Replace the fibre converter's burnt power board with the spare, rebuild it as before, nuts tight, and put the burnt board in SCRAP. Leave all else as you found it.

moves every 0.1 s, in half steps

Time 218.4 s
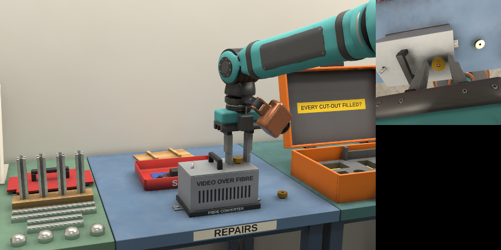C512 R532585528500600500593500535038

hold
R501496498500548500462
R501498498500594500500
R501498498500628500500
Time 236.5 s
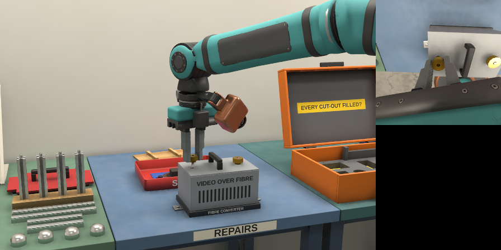C512 R504582520500600499585500553023

hold
R501500498
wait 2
R501502498
R501506498
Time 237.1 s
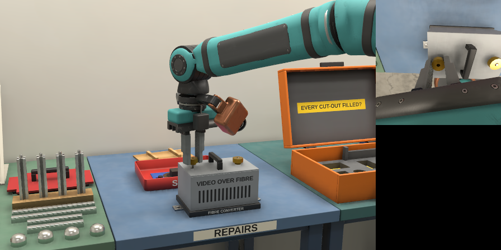C512 R504583520500600499585500553023

R501508498
R501506498502506501500
R501504498502546501500
R503500500500590500500
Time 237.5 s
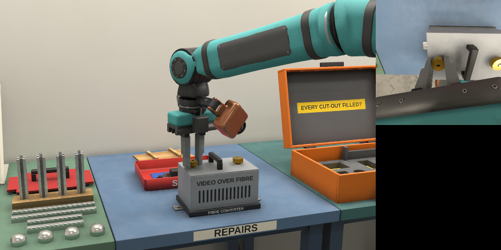C512 R504584520500600500588500547023

R503500500500624500500
R503500500500638500500
R501500498500640500500
R501500498500642500500
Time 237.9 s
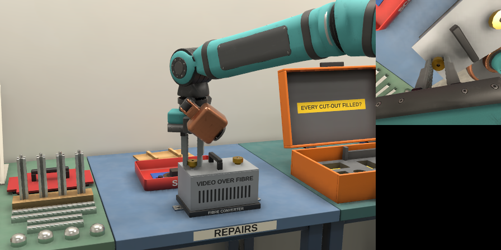C512 R504584520500600500596500473023

R501500498500640500500
R501500498500642500500
R503500500500642500500
R503500500500642500500
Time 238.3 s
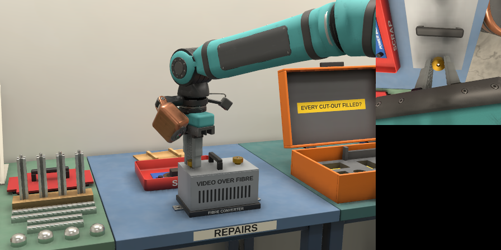C512 R504584520500600500545500411023

R503500500500640500500
R501500498500640500500
R501500498500642500500
R501500498500642500500
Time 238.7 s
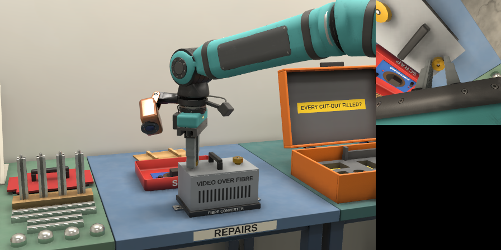C512 R504584520500600500474500403023

R501502498500642500500
R503502500500640500500
R503502500500640500500
R503502500500642500500
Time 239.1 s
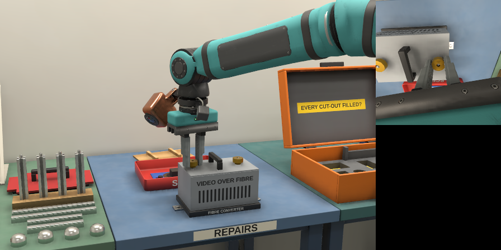C512 R504584520500600500407500464023

R503502500500642500500
R503502500500642500500
R503502500500640500500
R503502500500642500500
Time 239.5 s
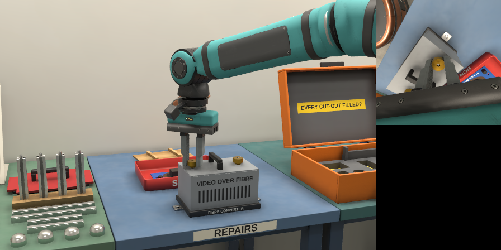C512 R504584520500600500411500545023

R503502500500642500500
R503502500500642500500
R503502500500640500500
R503502500500640500500
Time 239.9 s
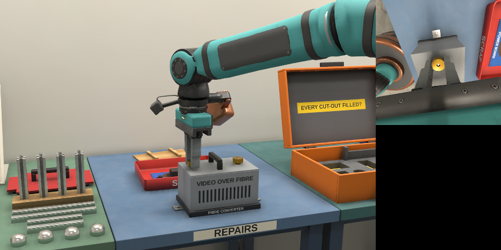C512 R504584520500600500473500596023

R503502500500642500500
R503502500500634500500
R503502500500596500500
hold
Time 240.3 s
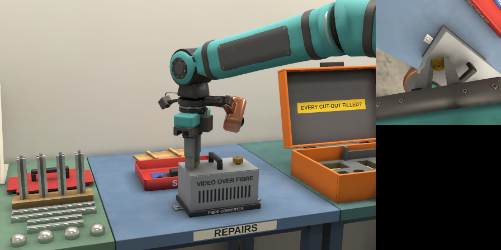C512 R504584520500600500548500588023

hold
hold
hold
R503502500500454500515
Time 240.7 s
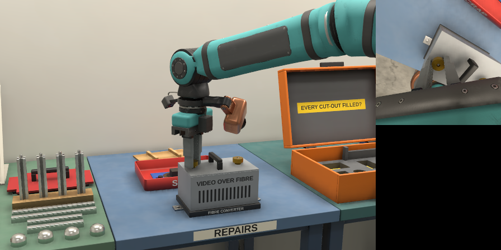C512 R504584520500600500554500584023

R503502500500408500500
R503500500500372500500
R503498497500362500500
R503496497500360500500
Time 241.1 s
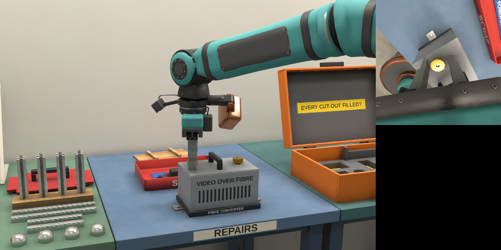C512 R504585520500600500494500600038

R503498497500360500500
R501496498502360501500
R501496498502360501500
R501496498502360501500
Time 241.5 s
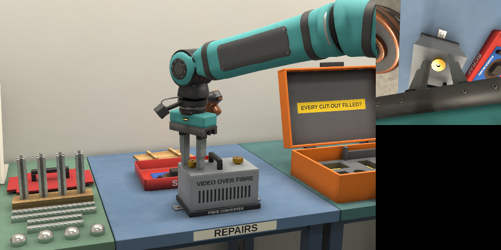C512 R504585520500600500422500563038

R501498498500360500500
R501498498500360500500
R503498500500360500500
R503498500499360502500
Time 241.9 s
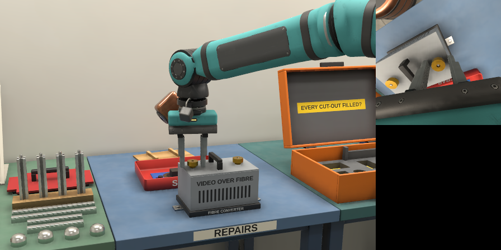C512 R504585520501600500400501495038

R503498500499360502500
R501498498499360502500
R501496498500360500500
R501496498500360500500
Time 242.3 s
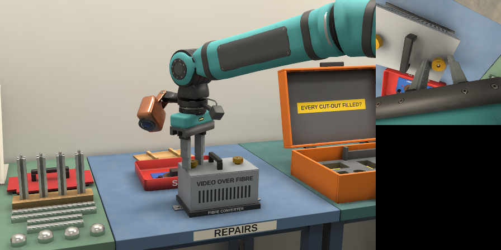C512 R504585520500600500445500416038

R501496498499360502500
R501498498499360502500
R503498500499360502500
R503498500500360500500
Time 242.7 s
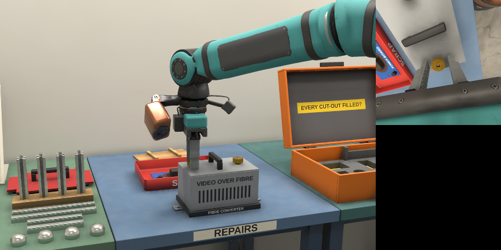C512 R504585520500600500525500403038

R503498500500360500500
R501498498500360500500
R501496498500360500500
R501496498500360500500
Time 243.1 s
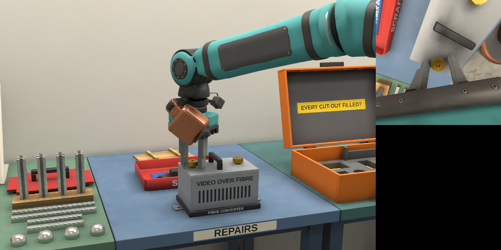C512 R504585520499600500589500454038

R501496498500360500500
R501498498501360498500
R501498498501368498500
R501498498501408498500
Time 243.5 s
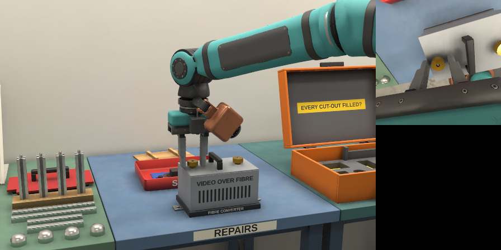C512 R504584520500600500594500534038

R501498498500452500500
hold
hold
hold
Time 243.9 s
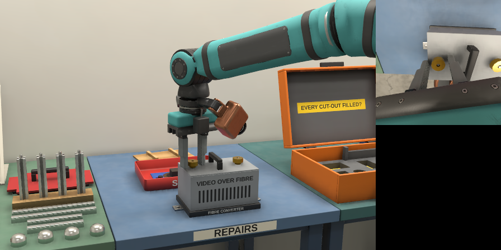C512 R504585520500600500585500553038

R503498500500546500462
R503498500500592500500
R501498498500628500500
R503498500500638500500
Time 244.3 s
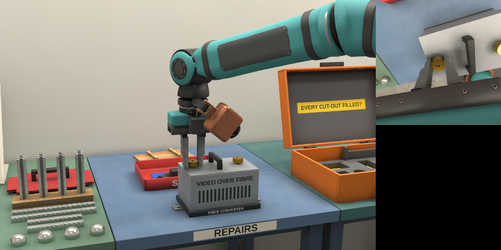C512 R504585520500600500599500514024

R503498500500640500500
R503498500500642500500
R503498500500642500500
R503498500500640500500
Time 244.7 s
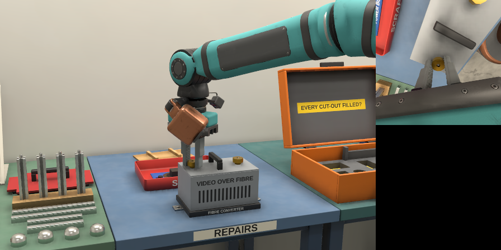C512 R504585520500600500577500436023

R501498498500640500500
R501498498500640500500
R501498498500640500500
R503498500502640501500
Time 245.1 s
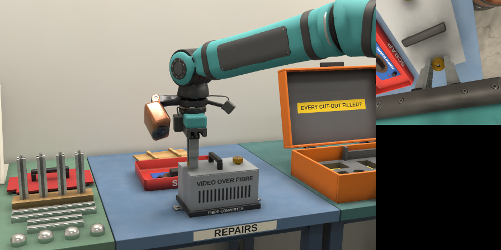C512 R504585520500600500504500400023

R503498500502640501500
R503498500500640500500
R503498500500640500500
R503498500501640498500
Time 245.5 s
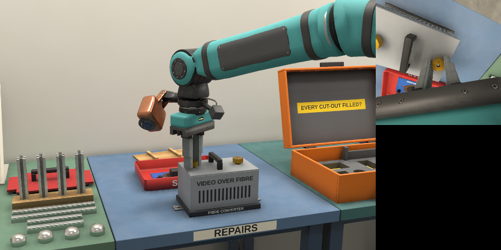C512 R504585520500600500429500430023

R503498500501640498500
R503498500501640498500
R503498500501640498500
R503498500501640498500
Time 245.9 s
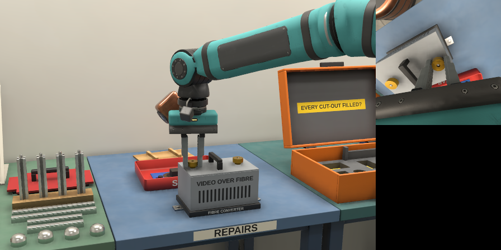C512 R504585520500600500400500505023

R503498500501640498500
R503498500501640498500
R503498500501640498500
R503498500500640500500
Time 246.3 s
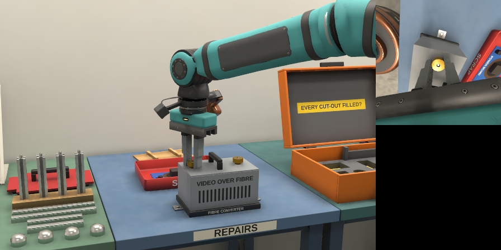C512 R504585520500600500437500578023

R503498500500640500500
R503498500498640499500
R503498500498640499500
R503498500498632499500
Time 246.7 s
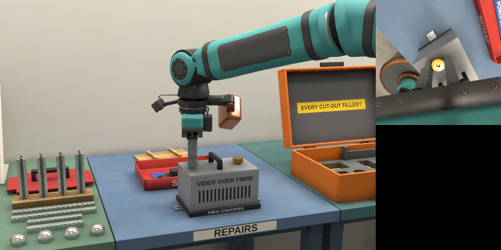C512 R504585520500600500505500600023

R503498500498594499500
hold
R503498500500516500500
hold
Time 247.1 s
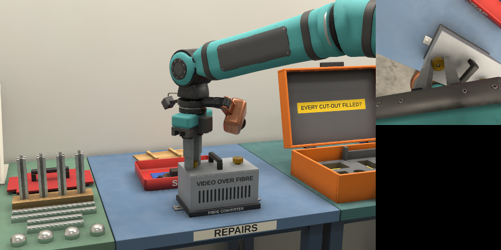C512 R504585520500600500554500584023

hold
hold
R503498500500452500515
R503498500500406500500
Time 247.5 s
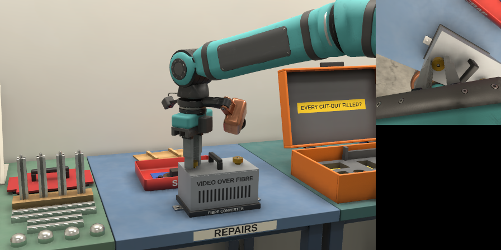C512 R504585520500600500550500587027

R503498500500370500500
R501498498500362500500
R501496498500360500500
R501496498500360500500
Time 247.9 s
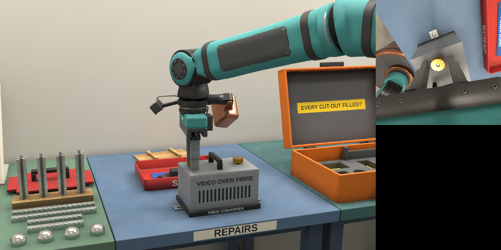C512 R504585520500600500474501597038

R501496498502360501500
R501498498502360501500
R501498498502360501500
R503498497500360500500
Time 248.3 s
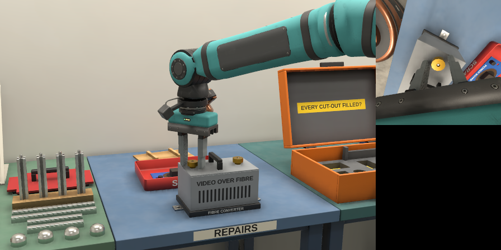C512 R504585520500600500411500545038

R501498498500360500500
R501498498499360502500
R503496500499360502500
R503496500499360502500
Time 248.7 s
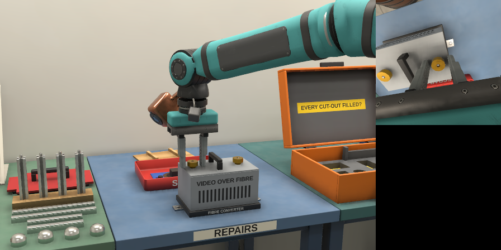C512 R504585520500600500407500464038

R503496500500360500500
R501498498500360500500
R501498498500360500500
R501498498499360502500
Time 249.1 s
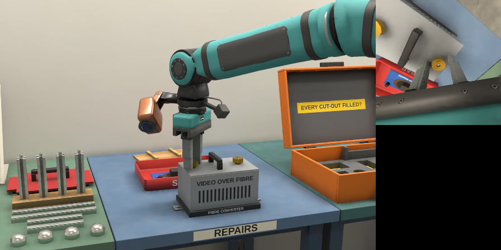C512 R504585520500600500464500407038

R501498498499360502500
R501498498500360500500
R501498498500360500500
R501496498500360500500
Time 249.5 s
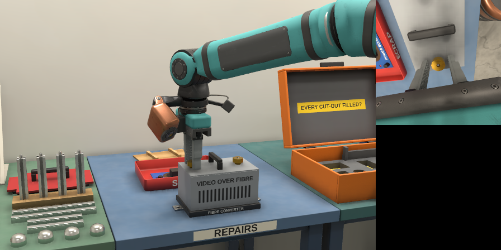C512 R504585520500600500545500411038

R503496500498360499500
R503496500498360499500
R501498498500360500500
R501498498500360500500
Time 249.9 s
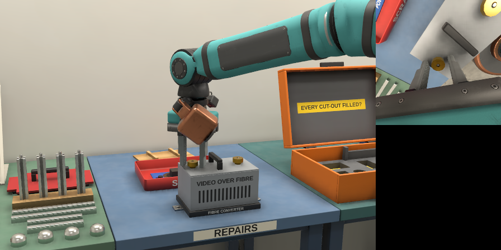C512 R504584520500600500596500473038

R501498498500360500500
R501498498500368500500
R501498498500406500500
hold
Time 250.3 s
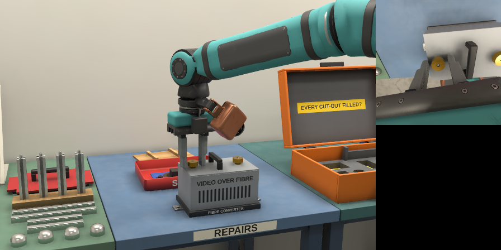C512 R504585520500600500591500542038

hold
hold
hold
R503498500500546500462
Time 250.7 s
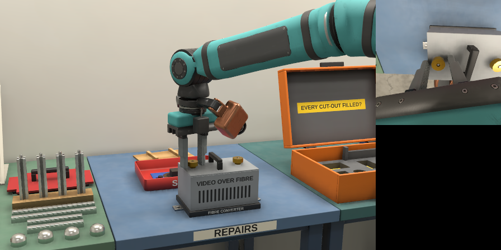C512 R504585520500600500585500553038

R503498500500592500500
R501498498500628500500
R503498500500638500500
R503498500500640500500
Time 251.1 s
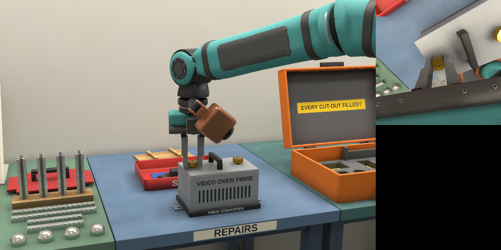C512 R504585520500600500600500493023

R503498500500640500500
R503498500500640500500
R503498500500640500500
R503498500500640500500
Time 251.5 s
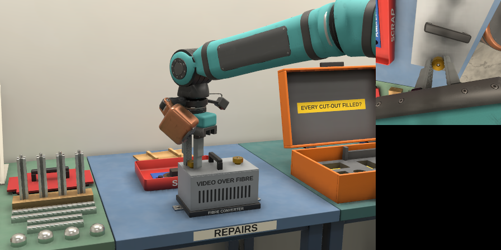C512 R504585520500600500562500422023

R503498500500640500500
R503498500500640500500
R503498500500640500500
R503498500500642500500
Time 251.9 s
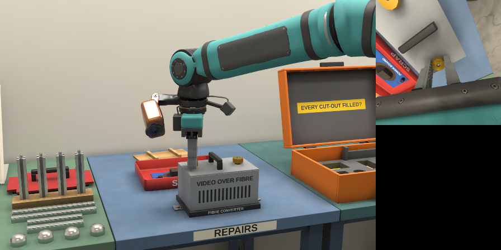C512 R504585520500600500494500400023

R503498500500642500500
R503498500500640500500
R503498500501640498500
R503498500501640498500
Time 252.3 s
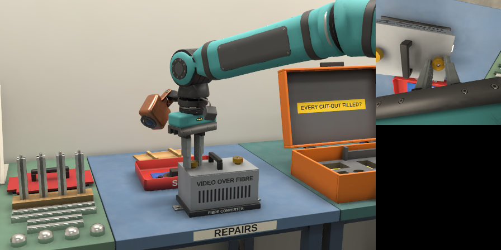C512 R504585520500600500416499446023

R503498500501640498500
R503498500501640498500
R503498500501640498500
R503498500501640498500
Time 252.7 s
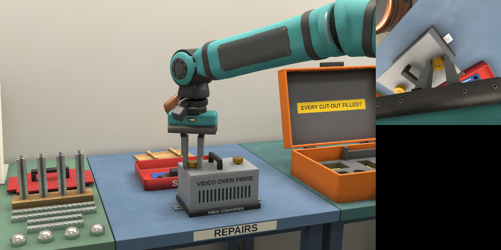C512 R504585520499600500403500526023

R503498500501640498500
R501498498501640498500
R501498498500640500500
R501498498500640500500
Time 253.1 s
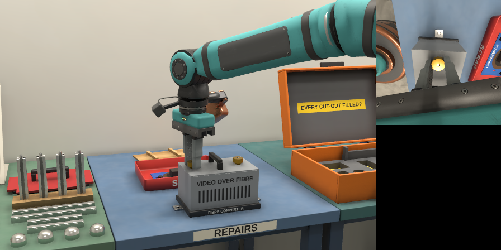C512 R504585520500600500455500589023

R503498500500640500500
R503498500500640500500
R503498500500632500500
R501498498500594500500
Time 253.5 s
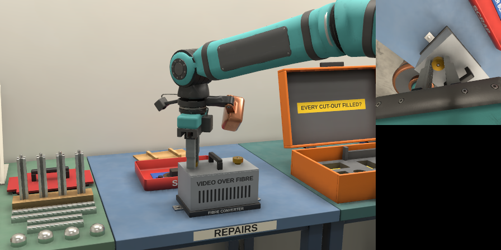C512 R504585520500600500534500594023

R501498498500550500500
hold
hold
hold
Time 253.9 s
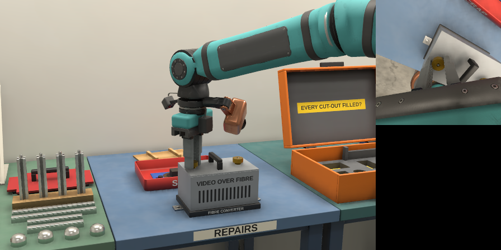C512 R504585520500600500554500584023

R503498500500454500515
R503498500500406500500
R503498500500370500500
R501498498500362500500
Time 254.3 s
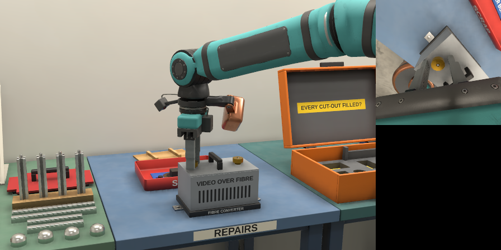C512 R504585520500600500515500599038

R501498498500360500500
R501498498500360500500
R501498498500360500500
R501496498502360501500
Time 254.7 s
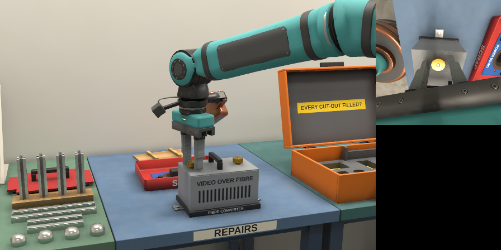C512 R504585520500600500437501577038

R501496498502360501500
R501496498502360501500
R501498498500360500500
R503498500500360500500
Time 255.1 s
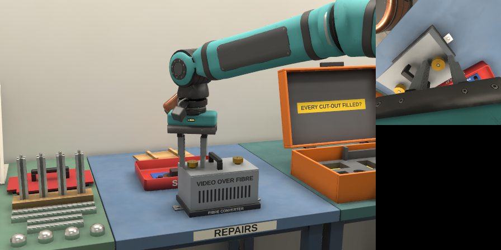C512 R504585520500600500400500505038

R503498500499360502500
R503498500499360502500
R501498498499360502500
R501498498500360500500
